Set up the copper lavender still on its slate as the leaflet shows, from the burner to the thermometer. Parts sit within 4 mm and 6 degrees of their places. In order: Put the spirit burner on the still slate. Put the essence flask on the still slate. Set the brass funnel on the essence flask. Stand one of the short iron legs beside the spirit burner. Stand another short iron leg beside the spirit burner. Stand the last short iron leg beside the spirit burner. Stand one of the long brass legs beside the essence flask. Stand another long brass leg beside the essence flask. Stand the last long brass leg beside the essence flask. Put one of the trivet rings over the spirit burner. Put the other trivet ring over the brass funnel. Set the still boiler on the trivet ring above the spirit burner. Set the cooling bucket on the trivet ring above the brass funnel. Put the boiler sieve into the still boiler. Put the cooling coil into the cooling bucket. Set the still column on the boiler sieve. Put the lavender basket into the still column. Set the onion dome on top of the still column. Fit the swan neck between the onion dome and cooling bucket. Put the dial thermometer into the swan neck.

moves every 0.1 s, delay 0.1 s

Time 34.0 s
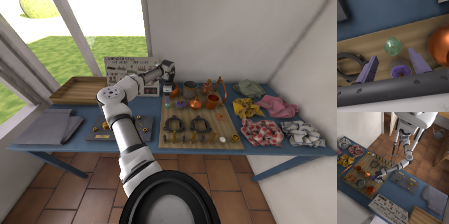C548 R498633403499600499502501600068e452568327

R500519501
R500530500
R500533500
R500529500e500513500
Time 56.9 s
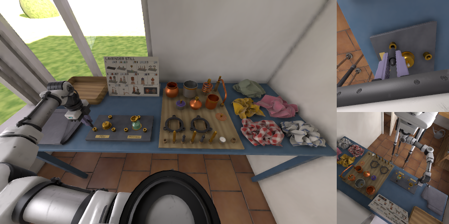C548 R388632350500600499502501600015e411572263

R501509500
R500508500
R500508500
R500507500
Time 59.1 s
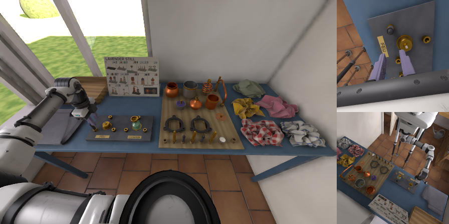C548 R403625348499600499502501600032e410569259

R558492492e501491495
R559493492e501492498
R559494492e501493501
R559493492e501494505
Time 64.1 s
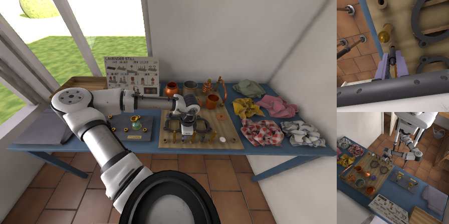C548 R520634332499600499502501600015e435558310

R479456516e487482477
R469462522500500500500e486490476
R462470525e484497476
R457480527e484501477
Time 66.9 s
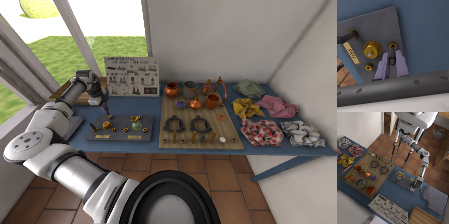C548 R403631374500600499502501600015e417571286

hold
hold
hold
R501504500
R501509500
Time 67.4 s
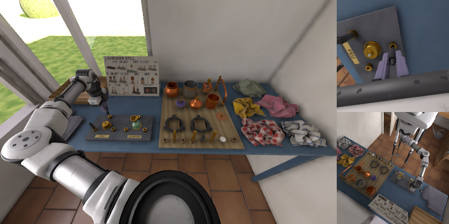C548 R403630374500600499502501600015e417571286

R501511500
R500509500
R500507500
R500507500
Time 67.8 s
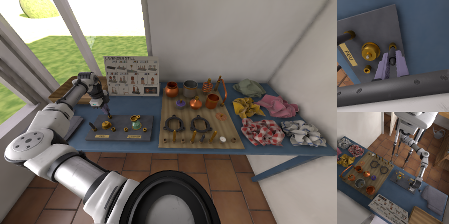C548 R403634374500600499502501600015e417573286

R500508500
R500508500
hold
hold
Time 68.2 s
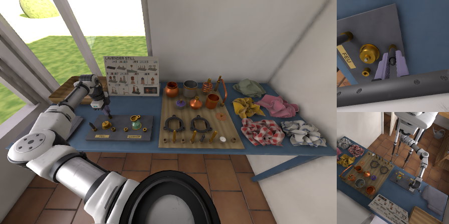C548 R403637374500600499502501600015e417574286

R500502500500500500515
hold
hold
hold
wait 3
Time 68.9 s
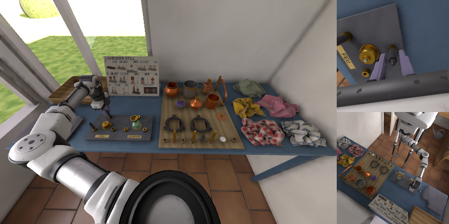C548 R403638374500600499502501600030e417575286

hold
R500498500
R500491500
R502482499
R509473497e500482496
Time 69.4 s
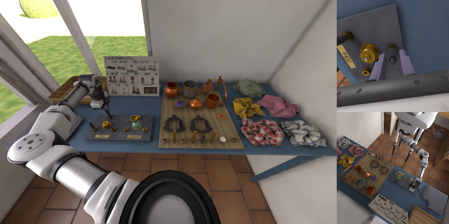C548 R403636374500600499502501600030e417574286

R519470495500500500506
R533474490
R545482486
R552489484e496491486
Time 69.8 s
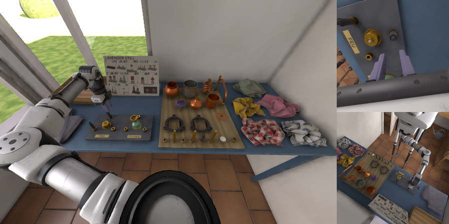C548 R413624371499600499502501600030e416567282

R554492484e498489490
R555493484e499490492
R555495484e500493496
R554495484e501493499
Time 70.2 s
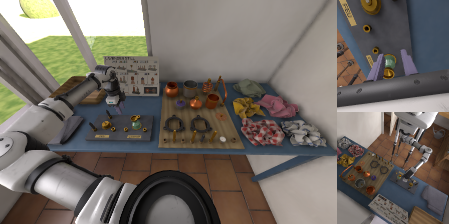C548 R435621365499600499502501600036e415563277

R555495484e502493502
R555494484e503493505
R555494484e505491509
R555495484e506491512
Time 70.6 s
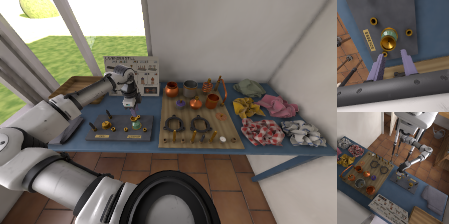C548 R457619358499600499502501600036e416560278

R555495484e507492515
R554494485e508494518
R554494484e511491521
R554494484e514490524
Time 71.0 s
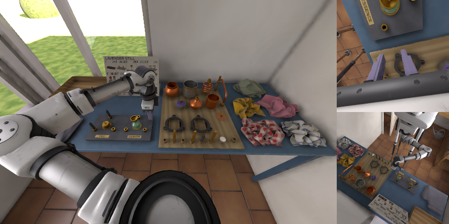C548 R479617351499600499502501600036e419557284

R555494484e516489526
R554495484e519490529
R554496484e522490531
R555497484e525490532
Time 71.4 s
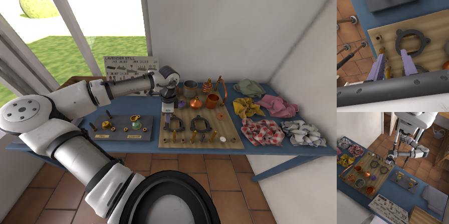C548 R502615345498600499502501600036e426552295

R555499484e528493534
R554501484e529508539
R554503484e534511541
R553508484e538506538
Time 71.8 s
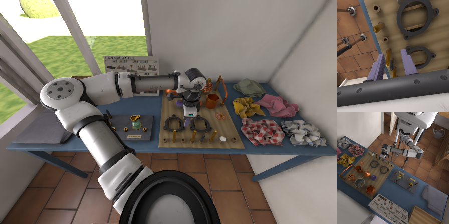C548 R524614338499600499502501600036e437550309

R551513485e540500533
R542521488e536505528
R532526491e529508522
R517525495e516509513
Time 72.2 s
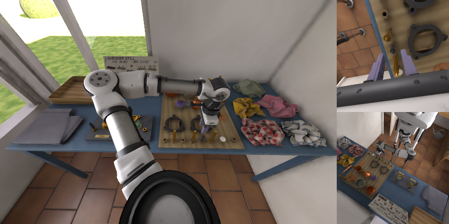C548 R543621333498600500502501600036e453552324

R507520498
R501511499
hold
hold
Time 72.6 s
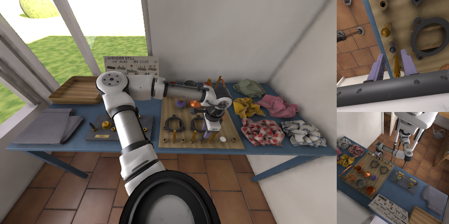C548 R546628332499600499502501600036e458555327

hold
R500507500
R500515500
R500523500
R500525500
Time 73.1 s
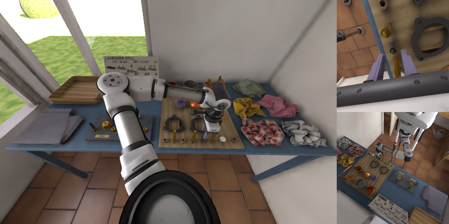C548 R546630332499600499502501600036e458557328

R500523500e502510504
R500517500e501504502
R500509500e501502501
hold
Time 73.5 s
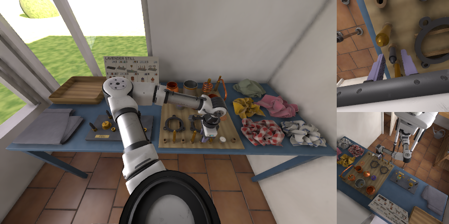C548 R546640332499600499502501600036e459561330

hold
R500499500500500500464
hold
hold
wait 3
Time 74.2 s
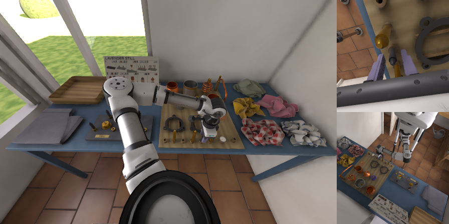C548 R546640332499600499502501600036e459561330

hold
hold
hold
hold
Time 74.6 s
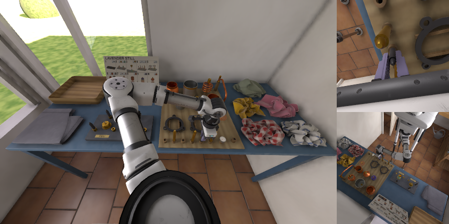C548 R546640332499600500502501600015e459561330

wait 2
R500491500
R500480500
R499466500
R497455500e493477490
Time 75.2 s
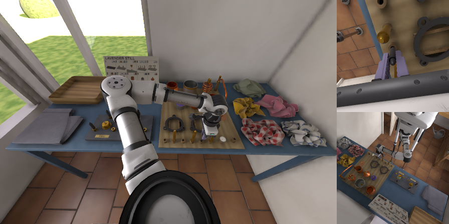C548 R546635332499600500502500600015e458560329

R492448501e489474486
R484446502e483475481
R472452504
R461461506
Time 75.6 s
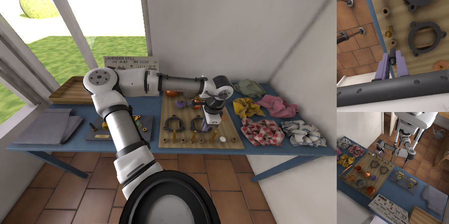C548 R541614332499600500502500600015e454550323

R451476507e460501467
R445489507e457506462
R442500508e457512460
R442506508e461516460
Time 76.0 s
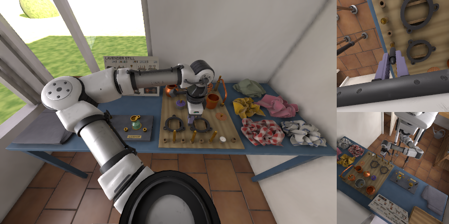C548 R521605335499600499502501600011e438549310

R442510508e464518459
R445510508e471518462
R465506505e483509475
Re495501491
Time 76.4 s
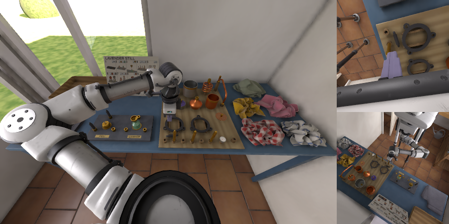C548 R499608338500600499502501600000e423557293

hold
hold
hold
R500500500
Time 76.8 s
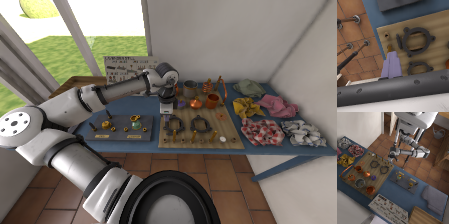C548 R498609338499600499502501600000e422557291

R500500500500500500520
R497500504500499496500
R494500509500498490500
R492507512500497487500
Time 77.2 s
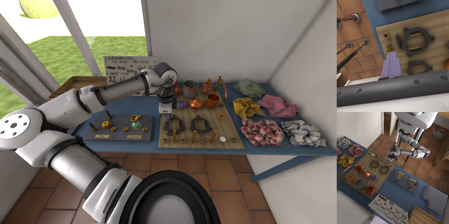C548 R497609339503600499502501600000e421558290

R493518511500497487500
R496534508500498491500e492530490
R498547504e495527494
R500551501e497524497
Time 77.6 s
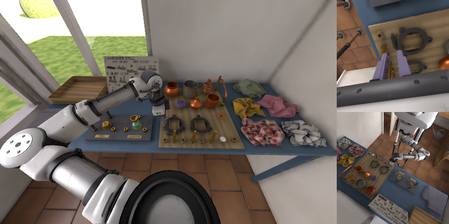C548 R495618343518598499498501600020e417570285

R500547500
R500537499
R500525499
R500514500
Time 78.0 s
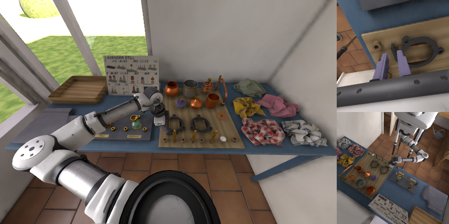C548 R495635343518598499499501600020e416579284

R500506500
hold
hold
R501508500
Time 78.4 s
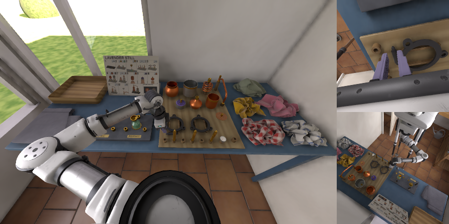C548 R495638343518598499498501600020e416581284

R502518500
R503524500
R503524500e502510502
R503520500e502507502
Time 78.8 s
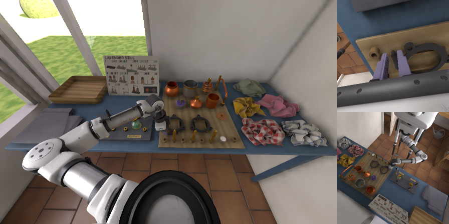C548 R496645343518598499498501600020e416585285

R503514500
R502507500
hold
hold
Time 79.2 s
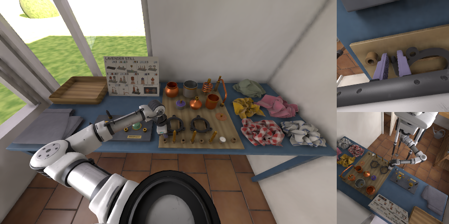C548 R497651343518598499498501600020e417588285

R500500500500500500480
hold
hold
hold
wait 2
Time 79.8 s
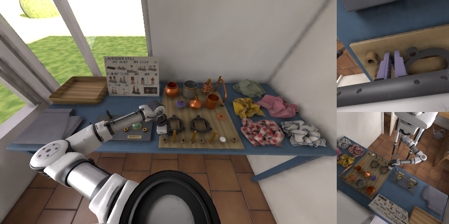C548 R497651343518598499498501600008e417588285

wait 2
R500490500
R500479500
R500465500
R498456502
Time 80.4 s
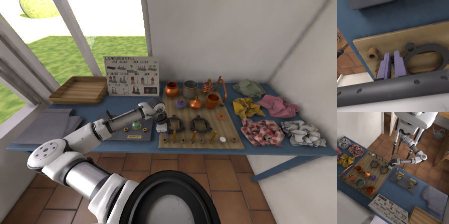C548 R497646343518598499498501600008e417587285

R493452511501501501500
R486456522502502503500
R477468534504505507500e507471513
R470480542506507512500e508470514
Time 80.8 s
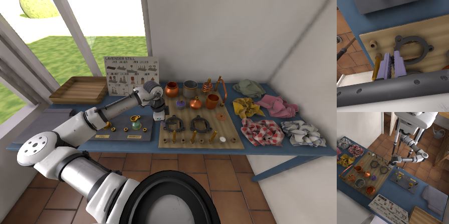C548 R493627349515599501501499600008e417578287

R467490542508508515500
R468495537510509516500
R469498532510510516500
R469499528510510516500
